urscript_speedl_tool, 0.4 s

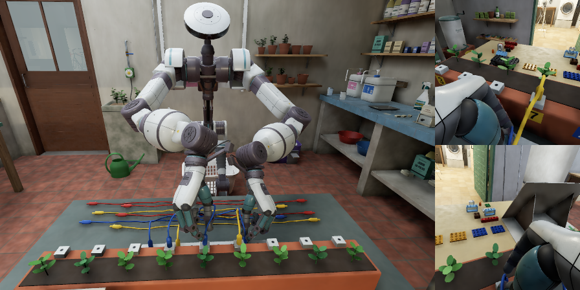R -36 437 456, 31 93 -19, -60 4 -80, 7, tips 22 38 153, 24 76 155, 9 55 93. L 95 519 530, -40 87 -28, -68 -8 73, 0, tips 21 -49 154, 25 -69 155, 9 -54 89. Base. Camera 602, 0 39 92, 100 0 0

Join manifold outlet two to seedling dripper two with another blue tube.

speedl(in_tool([0.003, -0.002, 0.002, 0.00, 0.00, 0.00]), a=5) # right
rq_move(249) # right
set_thumb([-0.001, 0.011, 0.000]) # right
set_index([0.003, -0.011, 0.000]) # right
set_middle([0.000, 0.000, 0.000]) # right
speedl(in_tool([0.000, 0.000, 0.000, 0.00, 0.00, 0.00]), a=5) # left
rq_move(255) # left
set_thumb([0.000, 0.000, 0.000]) # left
set_index([0.000, 0.000, 0.000]) # left
set_middle([0.000, 0.000, 0.000]) # left
set_base([0.000, 0.000, 0.000])
